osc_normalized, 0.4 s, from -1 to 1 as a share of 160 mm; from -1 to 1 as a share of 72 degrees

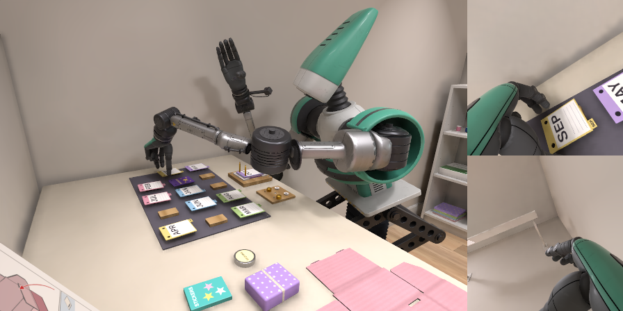R 450 -113 394, 27 88 39, 20 -45 87, 96, tips 15 -12 123, 21 106 124, 4 106 125, -13 107 122, -28 104 102. L 701 -99 31, 1 -2 -100, -46 89 -2, 69, tips 15 -4 125, 24 -87 126, 6 -87 125, -10 -40 66, -22 -40 59. Base. Camera 578 820 362, -13 -94 -31, -99 13 -1

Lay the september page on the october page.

[0.000, 0.000, 0.000, 0.000, 0.000, 0.000, -1.00, 0.000, 0.000, 0.000, 0.000, 0.000, 0.000, 0.000, 0.000, 0.000, 0.000, 0.000, 0.000, 0.000, 0.000, 0.000, -0.002, 0.001, -0.071, 0.000, 0.000, 0.000, -0.33, 0.001, -0.014, 0.000, 0.000, 0.000, 0.000, 0.000, 0.008, 0.000, 0.000, 0.000, -0.007, 0.000, 0.000, 0.000, 0.000, 0.000, 0.000]
